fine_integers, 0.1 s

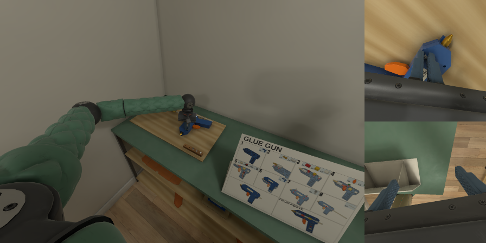R 645 -560 1167, 0 0 -100, 0 -100 0, 110. L 776 223 856, 0 0 -100, -15 99 0, 8. Base. Head 20 40. Camera 142 26 1480, 71 26 -65, 34 -94 0
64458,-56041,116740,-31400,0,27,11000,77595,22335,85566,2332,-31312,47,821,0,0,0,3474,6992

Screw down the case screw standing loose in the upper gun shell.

64477,-56039,116738,-31409,0,34,11000,77634,22357,85546,-5444,-30904,26,625,0,-1,-1,3468,6993
